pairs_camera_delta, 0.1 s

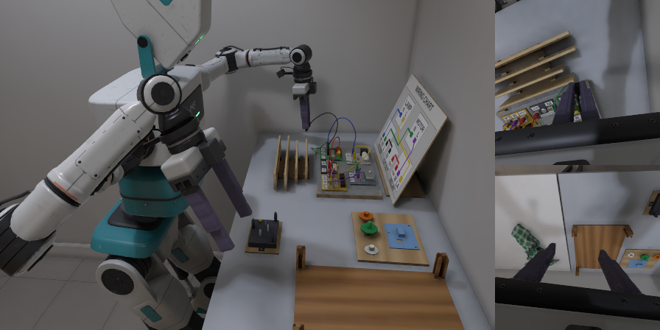R -22 107 700, 45 84 30, 31 -46 83, 89. L 220 -152 1491, 14 88 45, 35 -47 81, 12. Base. Camera 699, -5 -88 -47

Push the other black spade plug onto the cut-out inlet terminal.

R: position x=+0 y=+0 z=+0 | L: position x=+0 y=+15 z=-33 rotation rx=-3.7 ry=+0.3 rz=-8.8 grip=-12 | base forward=+0 left=+0 turn_left=+0.0
